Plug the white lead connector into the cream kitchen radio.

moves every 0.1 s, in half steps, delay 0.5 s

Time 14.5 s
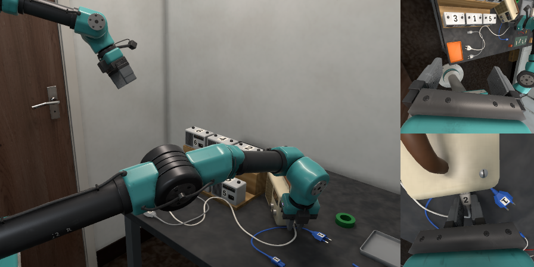C521 R571655465499595531600500503018 L440569539552585491546463419094

R500502500
hold
L500500500
hold
R499500502502500499500
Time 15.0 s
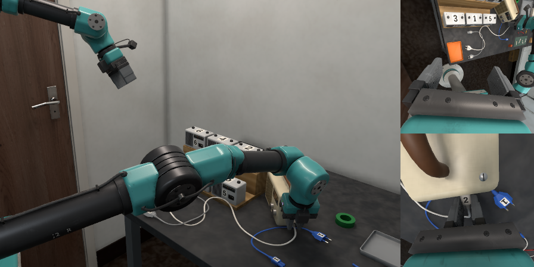C521 R571655465499595531600500503018 L440569540552585491546463419094

R499500504
R498500506
R500498506
R498498506
hold
R499500504 L500500500
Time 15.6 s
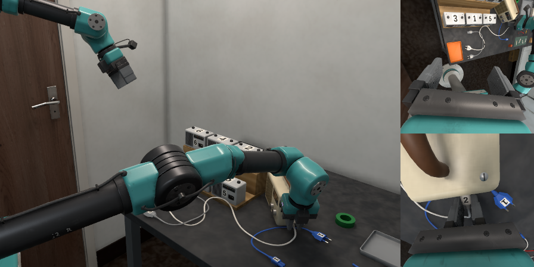C521 R571655466499595532600500503018 L440569539552585491546463419094

hold
hold
R500500506
R500500508
R499500510
